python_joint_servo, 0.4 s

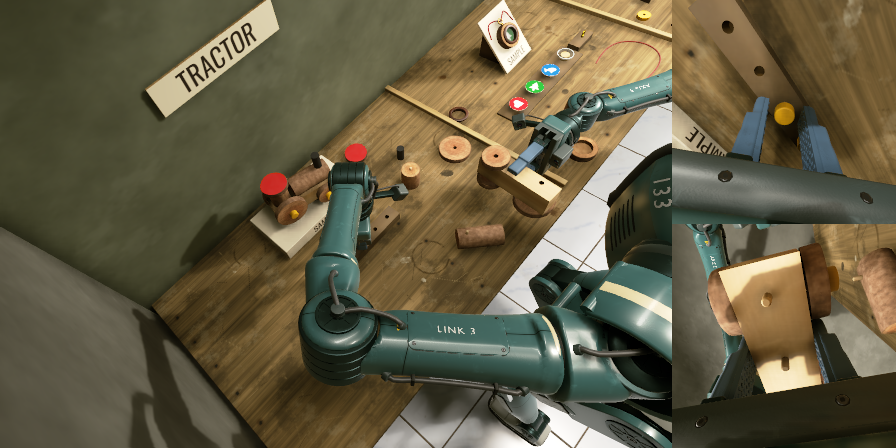R joints 27 54 -57 125 -40 28 1, 318 -11 140, 3 100 -1, -1 -1 -100, 47. L joints 101 46 -117 97 -85 70 -84, 481 241 47, 1 0 -100, -73 68 -1, 28. Torso joints 345. Base. Camera 140 469 827, 45 -24 -86, -68 -72 -16
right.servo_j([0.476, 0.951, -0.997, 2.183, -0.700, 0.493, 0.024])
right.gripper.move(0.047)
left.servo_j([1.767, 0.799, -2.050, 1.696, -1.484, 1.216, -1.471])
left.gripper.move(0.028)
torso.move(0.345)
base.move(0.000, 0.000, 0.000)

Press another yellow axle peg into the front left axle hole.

right.servo_j([0.475, 0.951, -0.996, 2.184, -0.698, 0.493, 0.024])
right.gripper.move(0.037)
left.servo_j([1.768, 0.799, -2.049, 1.696, -1.482, 1.218, -1.472])
left.gripper.move(0.000)
